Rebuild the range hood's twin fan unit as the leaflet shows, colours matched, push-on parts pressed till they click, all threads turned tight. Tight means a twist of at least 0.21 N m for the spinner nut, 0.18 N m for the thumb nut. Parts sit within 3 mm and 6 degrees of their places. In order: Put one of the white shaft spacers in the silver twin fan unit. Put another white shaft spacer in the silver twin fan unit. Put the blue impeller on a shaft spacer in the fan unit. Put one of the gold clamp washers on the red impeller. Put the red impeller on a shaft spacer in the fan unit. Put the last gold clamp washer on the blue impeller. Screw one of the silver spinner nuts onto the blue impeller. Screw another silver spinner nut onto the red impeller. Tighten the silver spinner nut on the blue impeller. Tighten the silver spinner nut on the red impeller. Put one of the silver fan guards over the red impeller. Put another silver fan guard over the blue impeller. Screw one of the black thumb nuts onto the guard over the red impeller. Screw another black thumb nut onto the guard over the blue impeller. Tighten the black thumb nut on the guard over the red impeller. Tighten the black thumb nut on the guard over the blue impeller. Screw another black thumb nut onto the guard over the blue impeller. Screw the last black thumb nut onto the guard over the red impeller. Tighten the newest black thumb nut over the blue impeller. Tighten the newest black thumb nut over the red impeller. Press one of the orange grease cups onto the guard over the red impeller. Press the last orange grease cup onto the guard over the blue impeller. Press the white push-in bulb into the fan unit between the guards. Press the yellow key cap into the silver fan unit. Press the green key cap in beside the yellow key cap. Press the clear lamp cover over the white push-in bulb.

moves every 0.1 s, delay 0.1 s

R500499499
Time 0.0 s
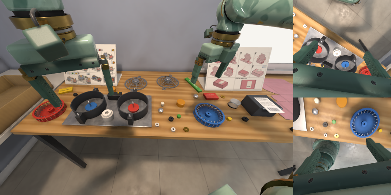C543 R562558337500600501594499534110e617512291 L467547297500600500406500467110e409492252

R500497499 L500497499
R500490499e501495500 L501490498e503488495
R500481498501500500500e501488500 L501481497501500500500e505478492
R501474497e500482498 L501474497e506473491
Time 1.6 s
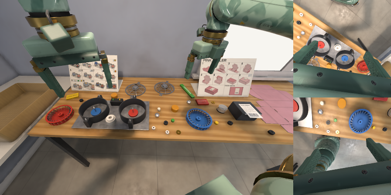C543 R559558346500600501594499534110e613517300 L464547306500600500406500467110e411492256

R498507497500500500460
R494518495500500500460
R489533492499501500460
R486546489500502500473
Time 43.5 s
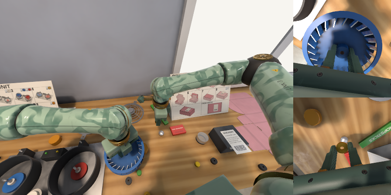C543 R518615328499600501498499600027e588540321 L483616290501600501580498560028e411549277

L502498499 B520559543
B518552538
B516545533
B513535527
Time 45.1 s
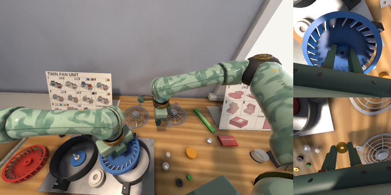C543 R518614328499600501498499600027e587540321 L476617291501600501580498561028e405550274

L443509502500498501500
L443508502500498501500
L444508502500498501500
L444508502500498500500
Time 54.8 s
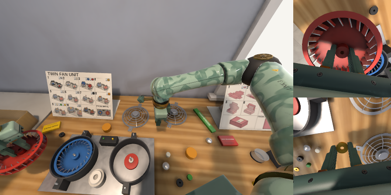C543 R518614328499600501498499600027e588540321 L388609291500600501575499566029e369546220

L564497500
L564499500
L564500500500500499490
L564500500500500499490e513497538
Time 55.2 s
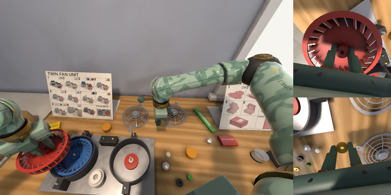C543 R518614328499600501498499600027e588540321 L415609291500600501575499566027e372546232

L564499499500500499490e517495542
L563498500
L563499500
L563499500
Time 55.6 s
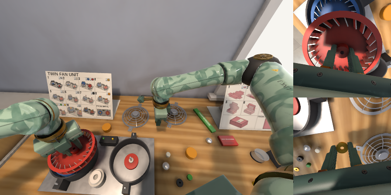C543 R518614328499600501498499600027e587540321 L439609290501600501575499566028e378545245

L563499499
L563499500
L562501500
L560508500
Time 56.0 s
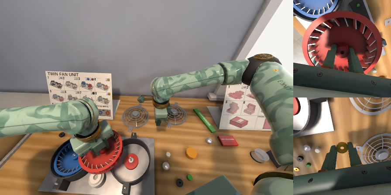C543 R518614328499600501498499600027e587540321 L469609290501600500575499566028e399543270

L554517500
L540528500500500499500
L523534500
L510528499
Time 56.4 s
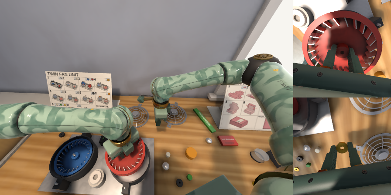C543 R518614328499600501498499600027e587540321 L486620289502600499575499566028e414551279

L503518499
L500508500
L500502500
hold
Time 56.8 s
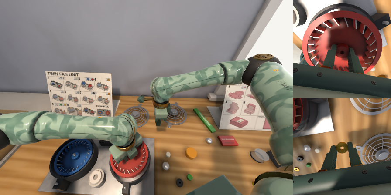C543 R518614328499600501498499600027e588540321 L487625289502600500575498566028e415555278

hold
L499503500
L499507500
L499508500
L500506500
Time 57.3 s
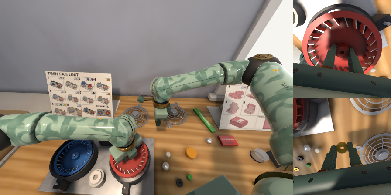C543 R518614328499600501498499600027e588540321 L487627289502600500575498566028e415556278

L500505499
L500504499
hold
hold
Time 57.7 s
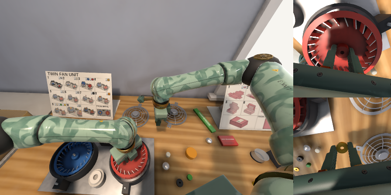C543 R518614328499600501498499600027e588540321 L487629289502600500575498566028e415558278

hold
L500505499
L500511499
L500515500
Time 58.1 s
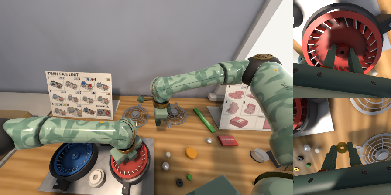C543 R518614328499600501498499600027e587540321 L487631289502600500575499566028e415559278

L500516500e502515496
L500512499
L500507499501500500521
hold
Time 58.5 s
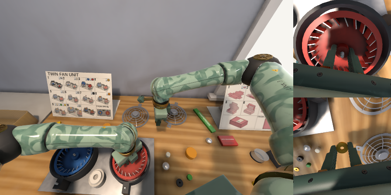C543 R518615328499600501498499600027e587540321 L487638290502600500575498566033e416565276

hold
hold
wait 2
L500491500
L500483500
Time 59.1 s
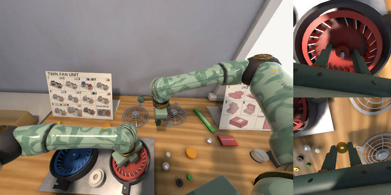C543 R518615328499600501498499600027e587540321 L487637289502600500575498566049e416564276

L500478500499500501500
L500477499
L500477500
L498478502500498500500
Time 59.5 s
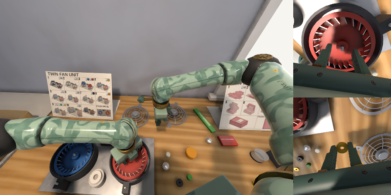C543 R518615328499600501498499600027e587540321 L487629289502600500575499566049e416558278

L491473510500493500500
R499500499 L481468520500487500500
R495501494 L470472531500480500500
R489503487500501500500 L462479537500474500500
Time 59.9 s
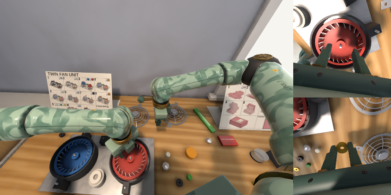C543 R517615327499600501498499600027e586540321 L481617296501600500565499576049e409547277

R480507477 L460484539500473500500
R471510467500502500500 L462487538500474500500
R465512460500503500500 L469496531500479501500
R463513457 L478507522500485501500
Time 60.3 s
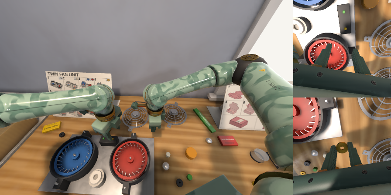C543 R507618317499600501501499600027e573542325 L465610313501600500532499595049e404542273

R463513457500502500500 L488513511501492501500
R464513459500502500500 L495513504501497500500
R468511463499502500500 L499508500
R474509470499502501500
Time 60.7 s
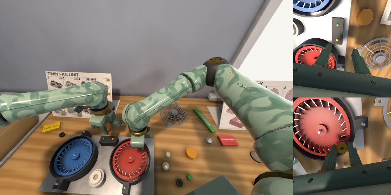C543 R493623301500600501504499600027e556545326 L460615317501600500522499598049e403545273

R482505480
R490503487
R495501494
hold
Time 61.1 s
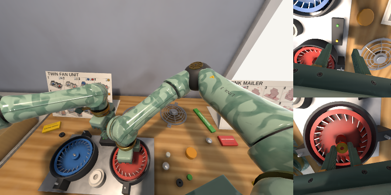C543 R485626291499600500505500600027e545547324 L460616317501600501522499598049e403546273

R500500499
hold
R501500500
R501502500
R502505500
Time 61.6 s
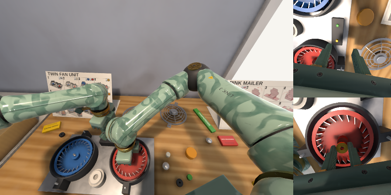C543 R484627291499600500505500600027e544548324 L460616317501600501522499598049e403546273

R502506500
R501505500
R500504499
R500503499
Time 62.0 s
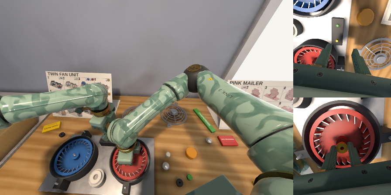C543 R485629291499600500505500600027e544549324 L460616317501600501522499598049e403546273

R500502499
hold
hold
hold
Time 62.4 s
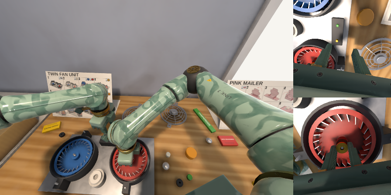C543 R485630291499600500505500600027e544550324 L460616317501600501522499598049e403546273

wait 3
R500500499
hold
R500499499
R500499499
R500500499
R500504499
R500507499
R501507499
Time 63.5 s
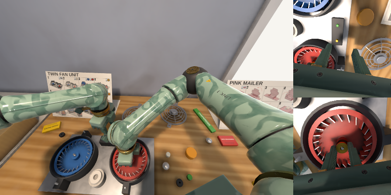C543 R484631291499600500505500600027e544551324 L460616317501600501522499598049e403546273

R501505499500500500519
hold
R500501500
hold
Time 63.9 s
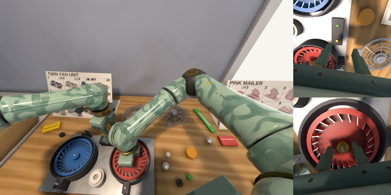C543 R484633291499600500505500600046e544553324 L460616317501600501522499598049e403546273

hold
hold
R500490500
R501479501501501501500
R505466505501503501500
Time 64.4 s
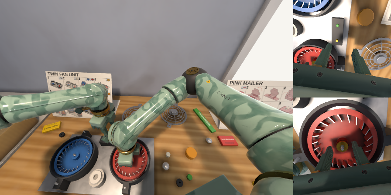C543 R485629291498600501506499600046e545549324 L460616317501600501522499598049e403546273

R511458511500507500500
R523463525500514499500
R533475537500520499500
R541483545499525500500
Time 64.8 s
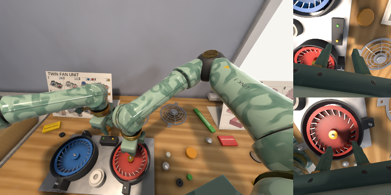C543 R494615301498600502524499597046e558537326 L460616317501600501522499598049e403546273

R543486547499526500500
R542487546500526499500
R539489543500524499500
R533498536500520499500
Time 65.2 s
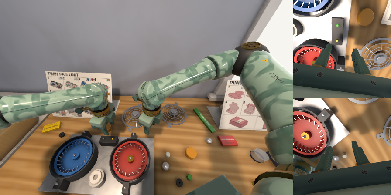C543 R511609320498600501558500582046e581532323 L460616317501600501522499598049e403546273

R525508527500515499500
R514514516500509499500
R506514506
R501508501
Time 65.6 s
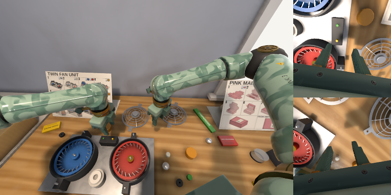C543 R518613328499600501569500572046e586534321 L460616317501600501522499598049e403546273

hold
hold
hold
B499499500
B496495500
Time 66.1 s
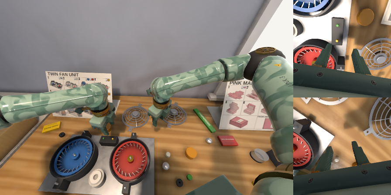C543 R518614328500600501569500572046e586536321 L460616317501600501522499598049e403546273

B491488501
B485481501
B481475501
B477471500
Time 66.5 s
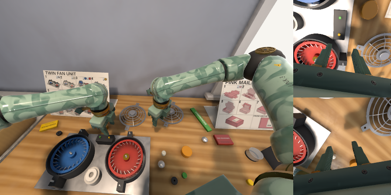C543 R518614328500600501569499572046e586536321 L460616317501600501522499598049e403546273

B474467501
B472464501
B470461501
B469461501
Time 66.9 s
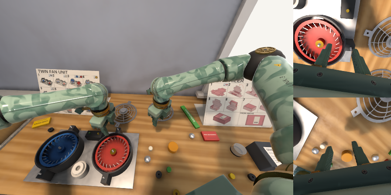C543 R518614328500600501569500572046e586536321 L460616317501600501522499598049e403546273

B469461501
B471463501
R500500500 B473466501
B476470501
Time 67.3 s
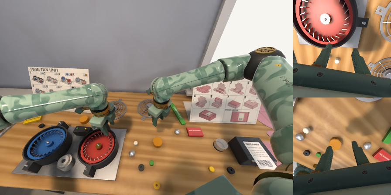C542 R518614328499600501569500572046e584536322 L460616317501600501522499598049e401546274

B480474501
B485480501
B489486500
B494493500
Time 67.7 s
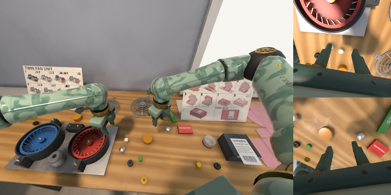C542 R518615328499600501569500572046e585536322 L460616317501600501522499598049e402546273

hold
hold
hold
hold
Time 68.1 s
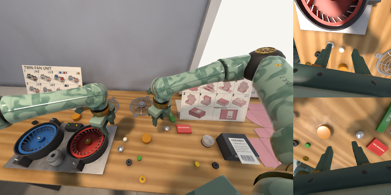C543 R518615328500600501569500572046e587536321 L460616317501600501522499598049e404545273

hold
hold
R500500500500500500508 L500500499
R505504502500499500500 L505502494500502500500
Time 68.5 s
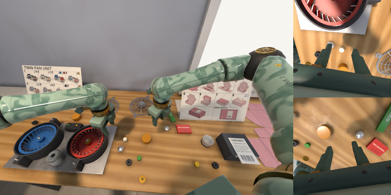C543 R518615328500600501569500572046e586536321 L460616317501600501522499598049e403546273

R511510505500497500500 L511505488500505500500
R520520509500494500500 L521510478500509500500
R527528512500491500500 L529515469500513500500
R528529513500491500500 L534518463500516500500
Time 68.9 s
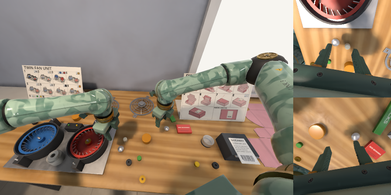C543 R526623332500600501563500578054e592541319 L469620308501600501534499594049e405548274

R524525512500492500500 L536519460500517500500
R517517508501494500500 L537519458500517500500
R511510505501497500500 L537519458500517500500
L537519459500517500500
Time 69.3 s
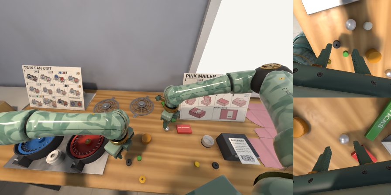C543 R534630335500600501556500583054e597546317 L482627293501600501554499584049e411553277

L536519461500516500500
R500500499 L531516466499514499500
L525513472499512499500
L517509481500508500500
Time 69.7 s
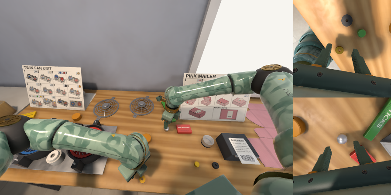C543 R534631336500600501556499583054e597546316 L497635276502600500573499569049e426561281

R500499500 L511505488500505500500
L505502494
hold
hold
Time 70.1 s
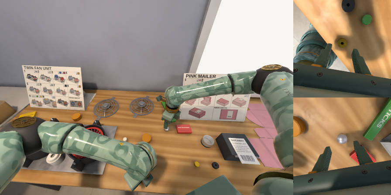C543 R534631336500600501556499583054e597546316 L500637273502600500576499565049e429563281

hold
L500504500
L500510500
L500517500
L501521500
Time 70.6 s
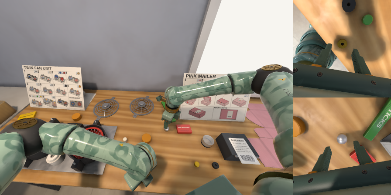C543 R534631336500600501556499583054e597546316 L500639273502600499576499565049e429564281

L501517499
L500511499e499511496
L500507500e498509496
L500505500
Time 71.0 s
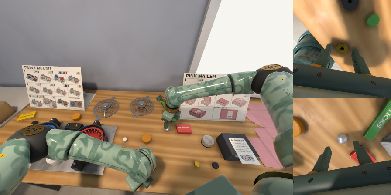C543 R534631336500600501556499583054e597546316 L500646273502600500576499565049e430570279

L500503500
hold
hold
L500500500501500500460
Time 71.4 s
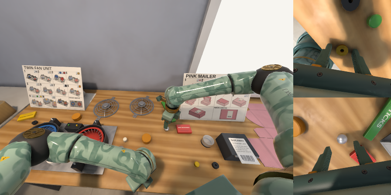C543 R534631336500600501556499583054e597546316 L500648273502600500576499565048e429572278

L500499500500500500460
L500500499500500500460
hold
hold
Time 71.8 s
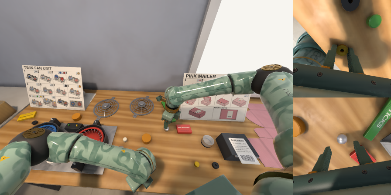C543 R534631336500600501556499583054e597546316 L500647273502600500576499565027e430572278

hold
L500491500
L500480500
L498465500
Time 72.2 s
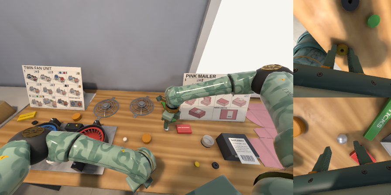C543 R534631336500600501556499583054e597546316 L500645273502600500576498565027e429571279

L496453500
L488446503
L478445506
L465452510
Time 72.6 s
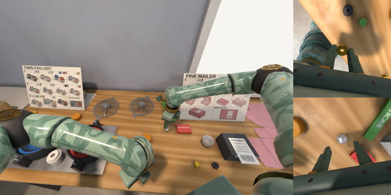C543 R534631336500600501556499583054e597546316 L495622274502600501576498565027e423551282

L454464513e451475482
L445477516e445487473
L441488517
L440495518
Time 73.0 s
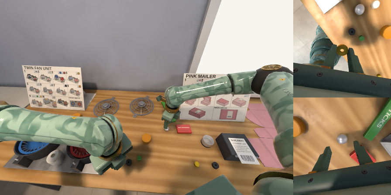C543 R534631336500600501556499583054e597546316 L473612281502600500576498565027e401544271

L439499518
L438500518
L438500517
L439500517
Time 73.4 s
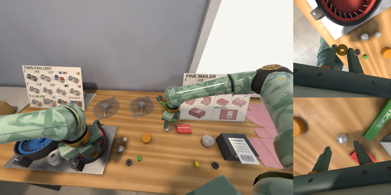C543 R534631336500600501556499583054e597546316 L451611289502600501576498565027e387545259

L439500518
L439500518
L439500518
L438500517
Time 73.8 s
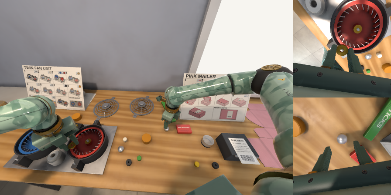C543 R534631336500600501556499583054e597546316 L422611298501600501576498565027e376546241

L439500517
L440500518
L439500518
L439500518
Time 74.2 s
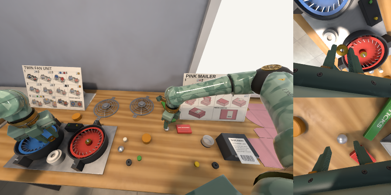C543 R534631336500600501556499583054e597546316 L399612305501600501576499565027e374547237

L439501518
L442508517
L447517516
L462528512
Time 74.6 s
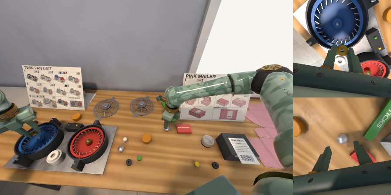C543 R534631336500600501556499583054e597546316 L371615314501600501576499565027e376551241

L477535507
L490529503
L497519501
L500510501
